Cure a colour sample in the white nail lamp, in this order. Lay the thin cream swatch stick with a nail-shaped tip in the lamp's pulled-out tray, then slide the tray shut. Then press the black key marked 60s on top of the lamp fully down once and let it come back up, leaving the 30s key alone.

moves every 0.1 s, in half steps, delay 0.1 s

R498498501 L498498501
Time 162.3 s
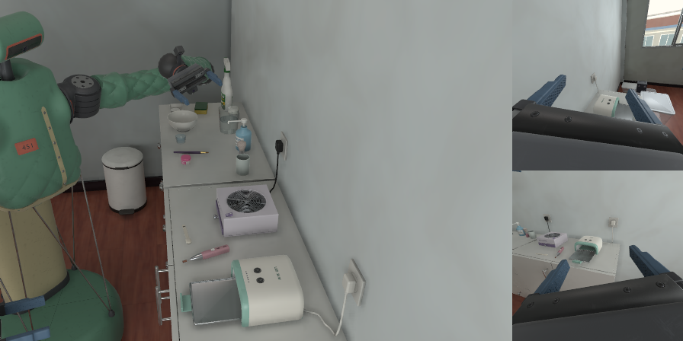C531 R403690410588507546547476415110e267756442 L467633576557507418422534448110e446674738

R498492501 L498494501
R499482502e508486500 L497482503e506490492
R499468502e506472500 L497468503e505474495
R497456503e506460500 L497456503e505462495
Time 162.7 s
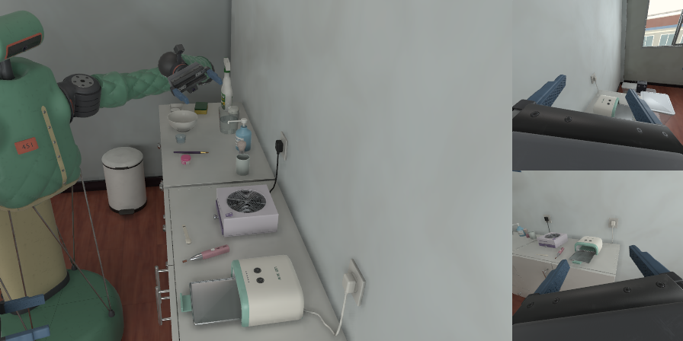C531 R403688410588507546547476415110e267755441 L467631575557507418422534448110e446673737

R496448501e507454496 L497448503e508460490
R498444501e509452494 L498444501e511460487
R498452501e507456496 L498452501e510464489
R498458501e508460500 L498458501e506466492
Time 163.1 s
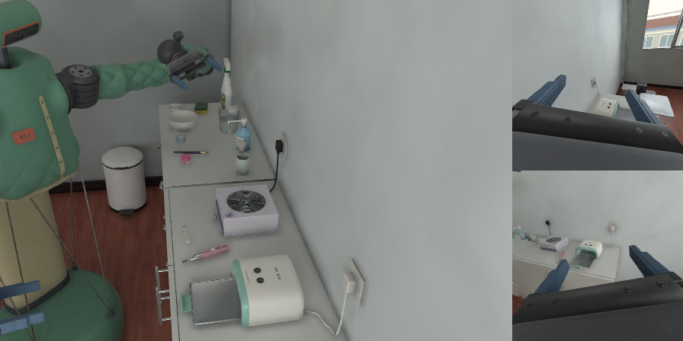C531 R403677410588507546547476415110e267746441 L467621575557507418422534448110e446664737

R498456501e508458500 L499456502e505462495
R499454502e508458500 L499456502e506462492
R499456502e506458500 L497456503e506464492
R498454501e508456500 L496454501e506462492
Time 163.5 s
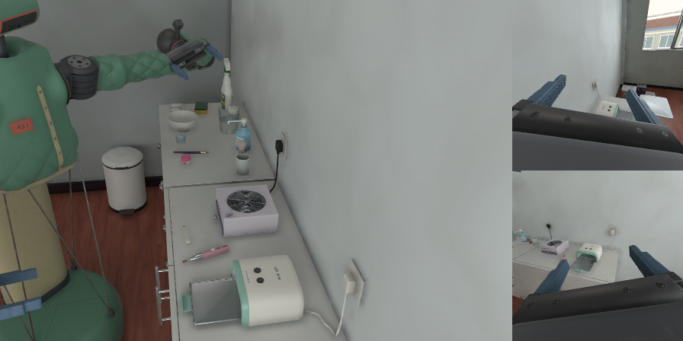C531 R403669410588507546547476415110e267737441 L467612576557507418422534448110e446655737

R498452501e508454498 L498452501e506458492
R496456501e508458500 L498456501e506460492
R497454503e508458500 L498456501e506462492
R499458502e506458500 L497458503e505462495
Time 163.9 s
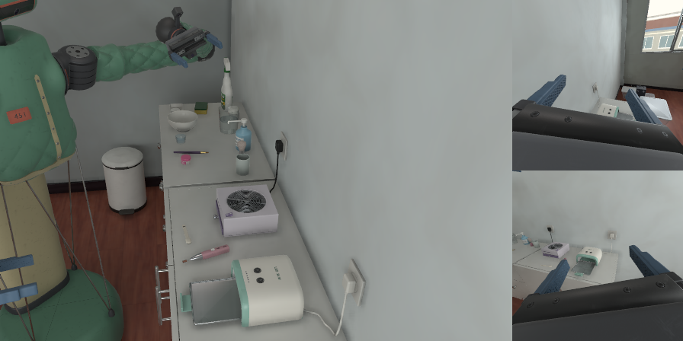C531 R403660410588507546547476415110e267728441 L467603575557507418422534448110e446646737

R498470501e505464503 L497468503e501466498
R498484501
hold
hold
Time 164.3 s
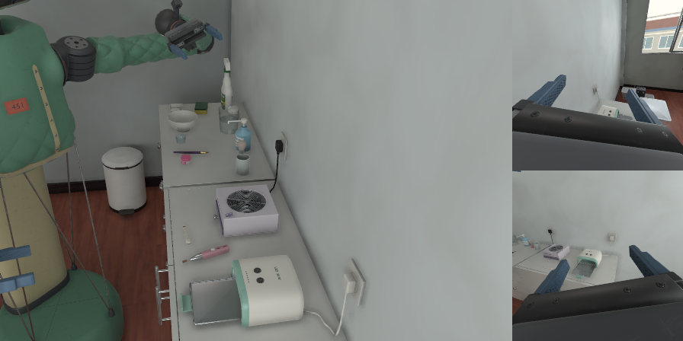C531 R403655410588507546547476415110e266721442 L467599576557507418422534448110e445639738

hold
hold
L501512498502500501500
L508534490505500505492
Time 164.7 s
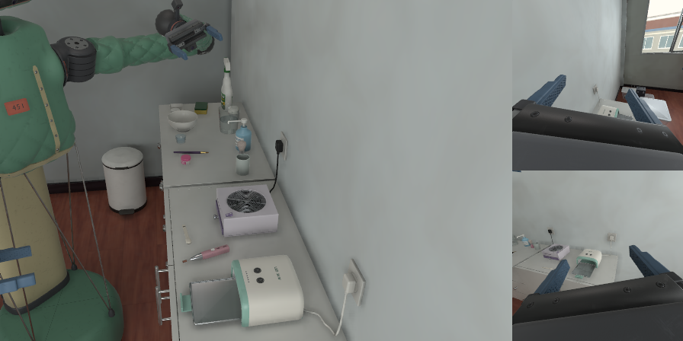C531 R403655410588507546547476415110e266721442 L467599575557507418422534448110e446639738

L517564479511502510500
R498498501 L522584474514502513487
L523600471514502515500
L521604472515500517494
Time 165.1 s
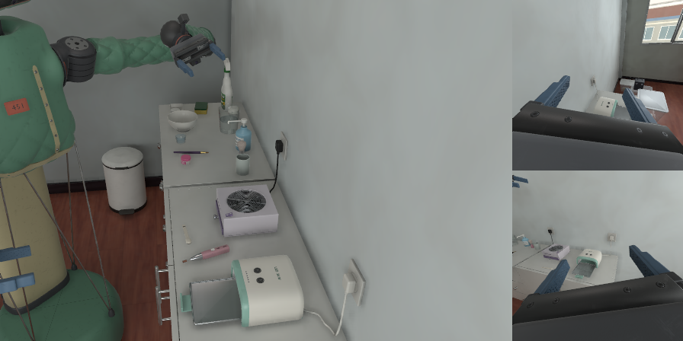C531 R403655410588507546547476415110e266721442 L471613571556518419419532451097e447642735

L520606472517500516500
L516606475517502516494
L513608478517502516500
L509610479519502518494
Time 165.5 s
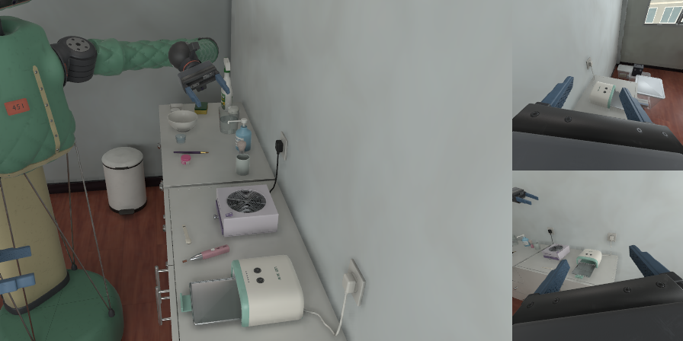C531 R403655410588507546547476415110e266721442 L476636565552533421415527455085e451648731

L503612481519502518500
L502610485517502516494
L495612489517502516500
L490610492517502518494
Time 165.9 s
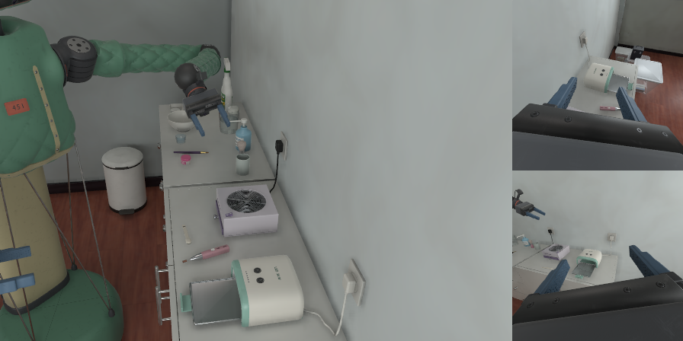C531 R403655410588507546547476415110e266721442 L477660561546548425411522460073e453654727

L483612498519500518500
L476610502519500516495
L465608507517502516500
L458602513517502516495
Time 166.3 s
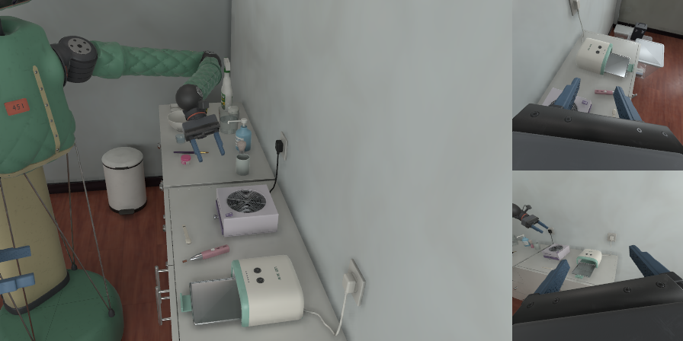C531 R403655410588507546547476415110e266721442 L473683560538563432408516463062e454660723

L450598522517502516500
L445596525516502514495
L443594526514502515500
L442594524514502515496
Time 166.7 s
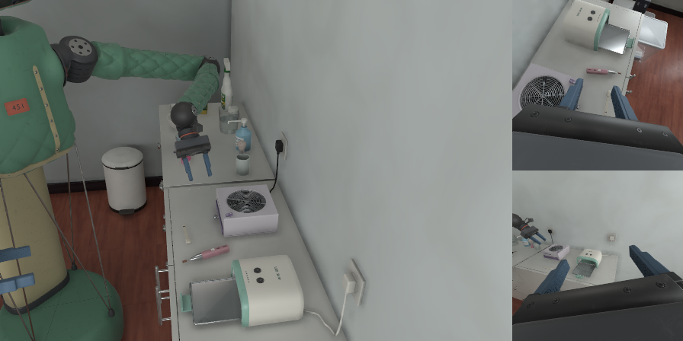C531 R403655410588507546547476415110e266721442 L463705564529574439407509466052e453665723

L447592520514500513500
L451594517514500513496
L457596511511502511500
L467590507509502510500
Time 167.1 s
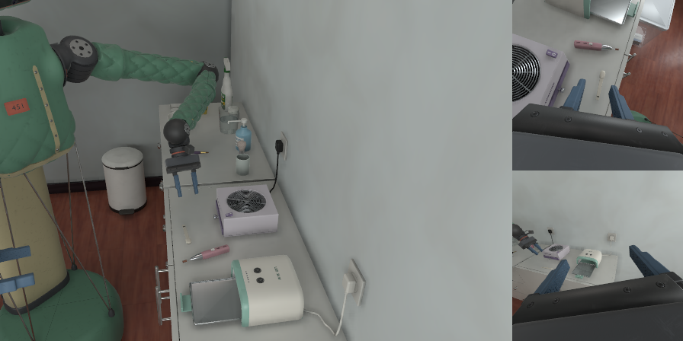C531 R403655410588507546547476415110e266721442 L452724567521582446406503467044e452671722

L477578500506500507500
L486562493505500503500
L494544493
L498528492
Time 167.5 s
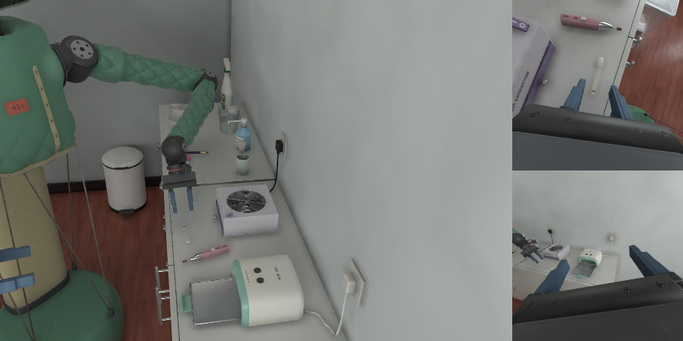C531 R403655410588507546547476415110e266721442 L448740566518585450405500467044e451679719

L501512498500500500500
hold
hold
hold
hold
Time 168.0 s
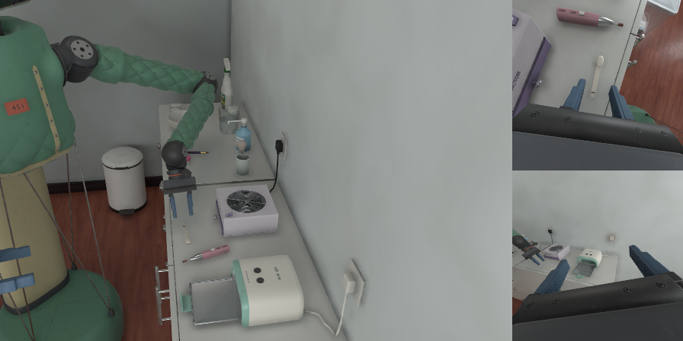C531 R403655410588507546547476415110e266721442 L448743566518585450405500467044e451681718

L499496502
L499494502
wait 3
L503512489500500500497
L508526475e512520466
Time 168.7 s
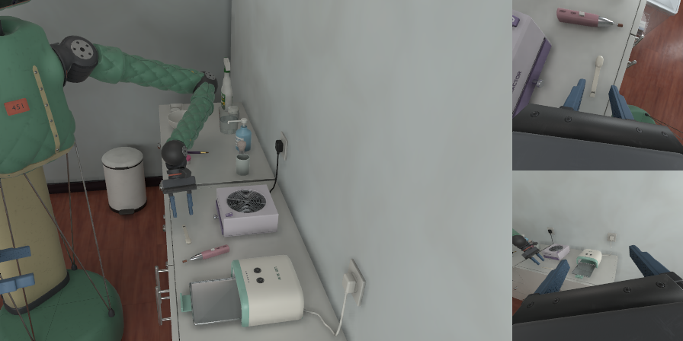C531 R403655410588507546547476415110e266721442 L448743566518585450405500467044e451681718

L512538466
L514540465500500500497
L509540473
L506532482500500500497
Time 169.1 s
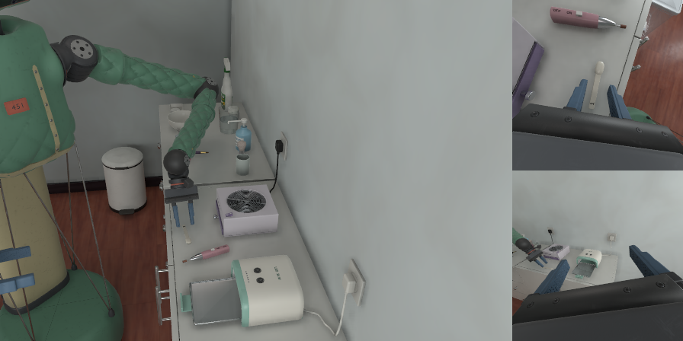C531 R403655410588507546547476415110e266721442 L451750559517585450405500468038e453686711

L502524491
L499514496500500500497
R499496504 L500506500
L501502502500500500497
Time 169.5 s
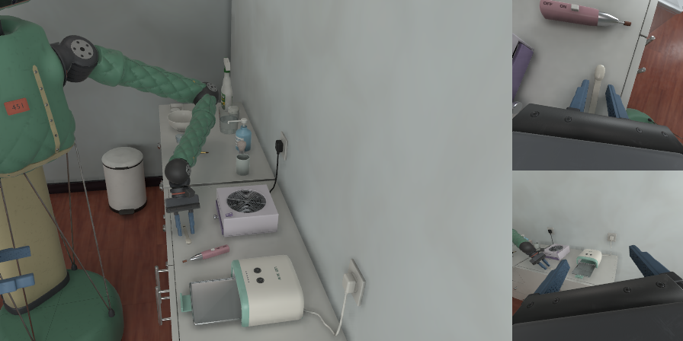C531 R403655410588507546547476415110e266721442 L452756556517585450405500468032e453689708

hold
L501500502500500500497
hold
L501500502500500500497
